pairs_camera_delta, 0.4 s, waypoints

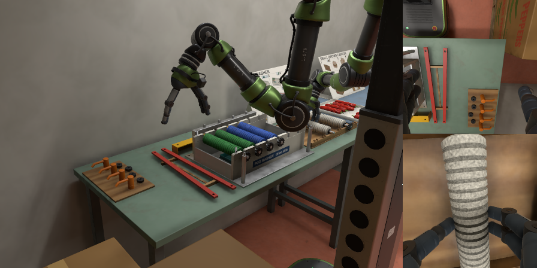R 562 -54 1884, 10 88 47, 75 -38 54, 39, tips 0 -27 144, 12 30 146, -12 30 146. L -47 -60 1116, 0 92 38, -81 23 -54, 126, tips 0 75 145, 12 -74 147, -12 -74 147. Base. Camera 719, 0 -92 -39

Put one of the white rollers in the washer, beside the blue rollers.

R: position x=-9 y=-27 z=-18 rotation rx=+2.1 ry=-4.1 rz=-1.9 grip=-15 thumb thumb_x=+0 thumb_y=+29 thumb_z=-12 index index_x=+0 index_y=-27 index_z=-8 middle middle_x=+0 middle_y=-26 middle_z=-8 | base forward=+0 left=+0 turn_left=+0.0
